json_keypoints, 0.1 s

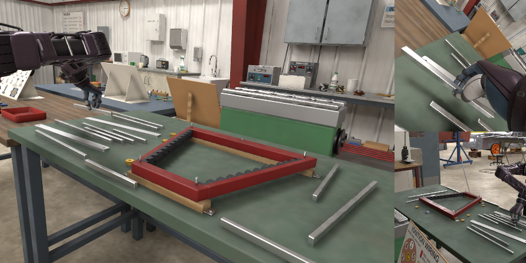R 596 33 84, 0 0 -100, 97 -23 0, 7, tips 13 28 104, 20 48 105, 5 48 105, -8 33 49, -18 33 45. Base. Camera -349 -814 335, 90 33 -27, 36 -93 7
{"arm": {"points": [595.9, 32.9, 204.2, 582.6, 35.9, 84.2, 609.2, 29.6, 84.2], "thumb": [12.7, 27.8, 103.9], "index": [20.5, 47.6, 105.3], "middle": [4.8, 48.0, 105.1], "ring": [-8.1, 33.2, 49.4], "little": [-17.7, 32.7, 44.6]}, "base": [0.0, 0.0, 0.000]}

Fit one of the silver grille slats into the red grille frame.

{"arm": {"points": [596.2, 32.7, 230.6, 586.2, 34.9, 110.7, 605.7, 30.2, 110.6], "thumb": [13.9, 41.4, 99.3], "index": [18.7, 41.1, 102.1], "middle": [4.5, 41.2, 102.0], "ring": [-8.1, 34.3, 47.7], "little": [-17.7, 33.8, 43.8]}, "base": [-0.1, -0.1, 0.000]}
